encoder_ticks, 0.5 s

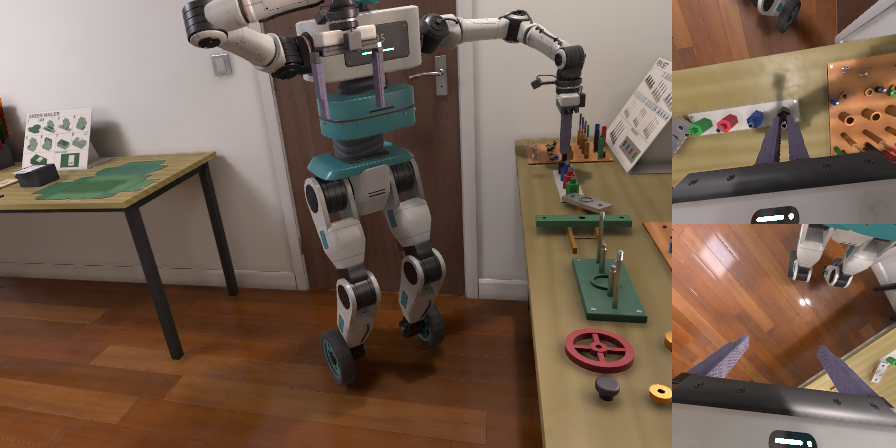R joints 121 50 -98 113 -66 97 -117, 388 -209 1076, 0 0 -100, 0 100 0, 128. L joints 36 87 -53 104 83 -75 66, 361 480 822, 0 0 -100, -74 67 0, 12. Torso joints 359. Base. Camera 1389 -687 1264, -86 34 -39, 42 90 -13
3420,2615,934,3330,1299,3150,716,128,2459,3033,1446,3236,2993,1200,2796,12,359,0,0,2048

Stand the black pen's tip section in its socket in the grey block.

3420,2615,934,3330,1299,3150,716,128,2452,3026,1441,3229,2986,1211,2795,0,359,0,0,2048
